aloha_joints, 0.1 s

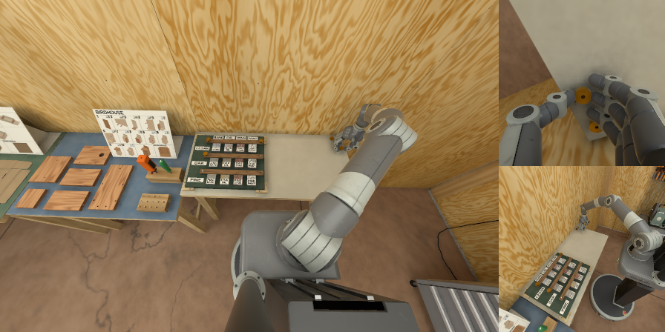R joints 45 74 19 52 -41 67 -108, 646 -428 24, 0 0 -100, 46 89 0, 23, tips 0 -22 175, 30 18 177, 0 24 178, -30 19 177. Torso joints 865. Base. Camera 7 157 878, 50 1 -87, 1 -100 0
[0.781, 1.285, 0.340, 0.915, -0.710, 1.169, -1.878, 0.15, 0.000, -0.022, 0.175, 0.030, 0.018, 0.177, 0.000, 0.024, 0.178, -0.030, 0.019, 0.177, 0.865, 0.000, 0.000, 0.000]

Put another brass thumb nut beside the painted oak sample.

[0.781, 1.286, 0.340, 0.914, -0.710, 1.169, -1.878, 0.05, 0.000, -0.019, 0.174, 0.030, 0.018, 0.177, 0.000, 0.018, 0.177, -0.030, 0.019, 0.177, 0.865, 0.000, 0.000, 0.000]
